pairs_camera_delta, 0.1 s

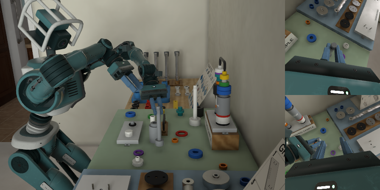R -22 -28 1128, 64 75 -14, -40 18 -90, 46. L 65 68 1205, 19 84 -50, -98 11 -19, 16. Base. Camera 596, -5 -95 -29

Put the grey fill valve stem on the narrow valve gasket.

R: position x=+28 y=+26 z=-49 rotation rx=+1.5 ry=+6.5 rz=-1.0 | L: position x=-50 y=-23 z=+25 rotation rx=+0.1 ry=+2.9 rz=+0.9 grip=-15 | base forward=+0 left=+0 turn_left=+0.0
